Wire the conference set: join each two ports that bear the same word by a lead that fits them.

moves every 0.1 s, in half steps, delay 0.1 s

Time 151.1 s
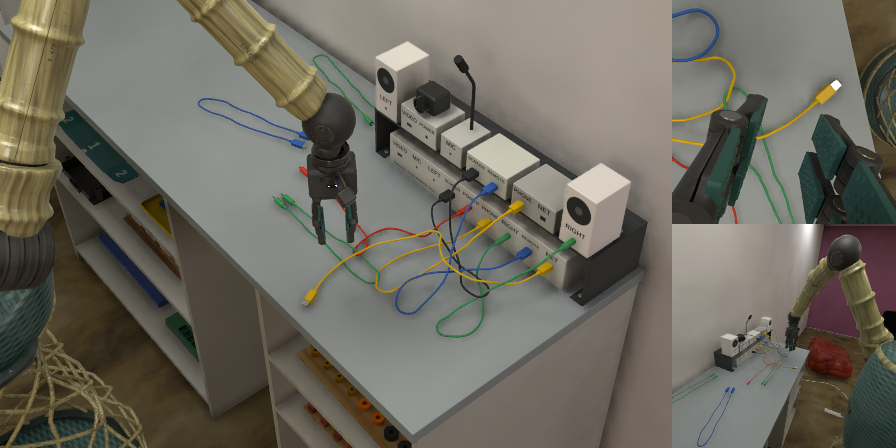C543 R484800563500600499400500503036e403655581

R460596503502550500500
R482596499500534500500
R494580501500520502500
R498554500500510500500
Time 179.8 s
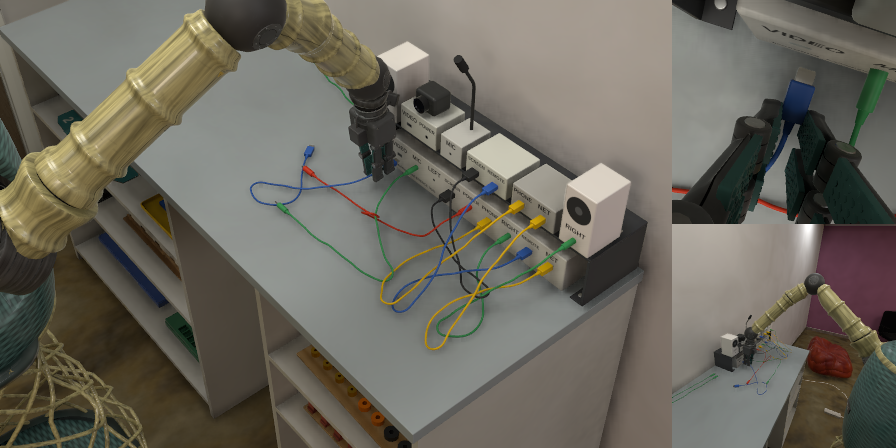C543 R508827636508599506560500420015e460686557

hold
hold
hold
hold
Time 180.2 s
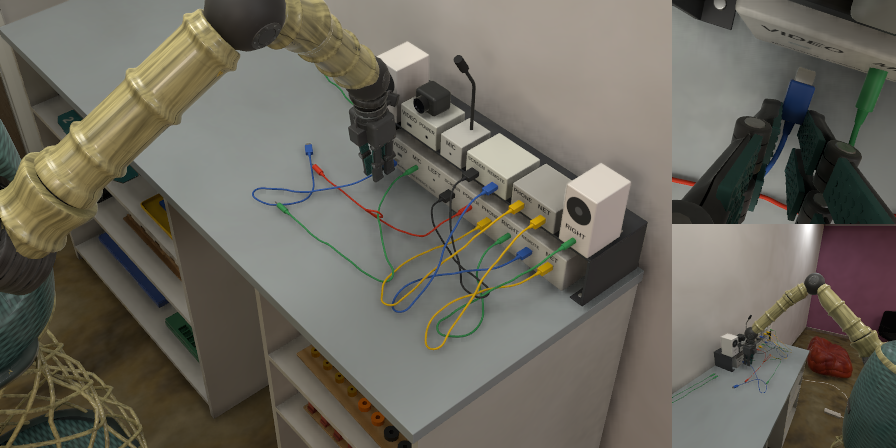C543 R508827636508599507560500420015e460686557

hold
hold
hold
hold
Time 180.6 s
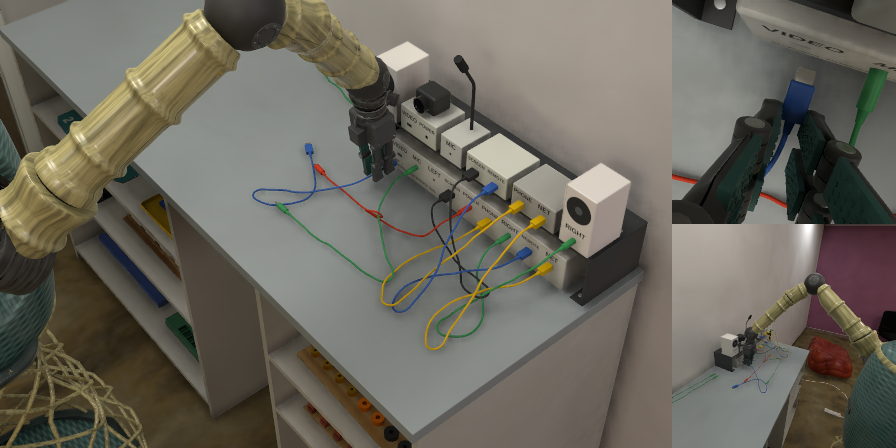C543 R508827636508599507560500420015e460686557

hold
R499498506
R498498512
R498498514
R500498512500498500500
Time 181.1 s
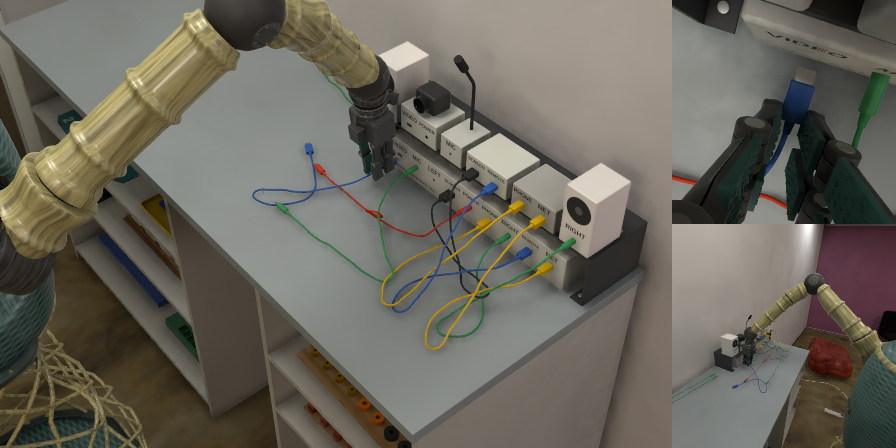C543 R508827637508599507560500420015e460686558

R503498508
R505498505
R507498507
R508498509
